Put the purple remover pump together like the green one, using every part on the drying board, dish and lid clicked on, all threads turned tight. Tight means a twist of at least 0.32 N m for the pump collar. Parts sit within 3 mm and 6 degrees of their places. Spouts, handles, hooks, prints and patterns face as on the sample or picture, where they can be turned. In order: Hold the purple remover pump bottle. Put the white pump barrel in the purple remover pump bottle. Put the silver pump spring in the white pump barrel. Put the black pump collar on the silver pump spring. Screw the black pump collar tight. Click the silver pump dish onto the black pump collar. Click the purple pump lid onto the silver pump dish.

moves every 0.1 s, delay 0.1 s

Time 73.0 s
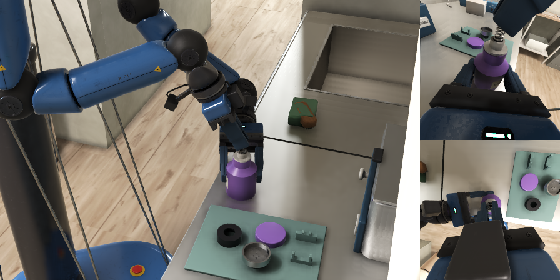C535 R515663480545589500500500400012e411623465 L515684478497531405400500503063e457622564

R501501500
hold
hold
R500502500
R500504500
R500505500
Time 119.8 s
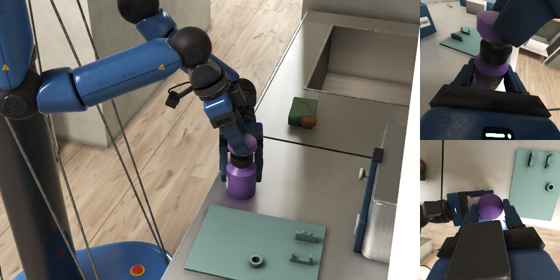C535 R515662480542591500500500400057e414623465 L515684478498531405400500502063e457622564

R500498500
hold
R500498500
hold
R500498500500500501521 L500502500500500499521
hold
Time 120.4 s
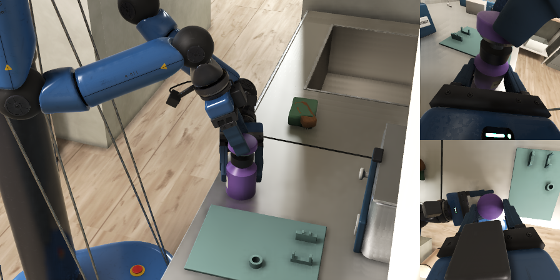C535 R515662480541591500500500400057e414623466 L515684478497531405400500503063e457622564

hold
hold
hold
L500499499
L500499500
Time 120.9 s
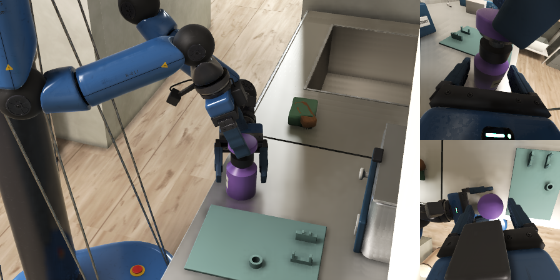C535 R515662480540592500500500400078e415623466 L515685478498531405400500503084e457622564

R498496500 L500498505
R495490500 L500496511
R490480500 L500493521
R487471500 L501490530
R485468501 L501489534
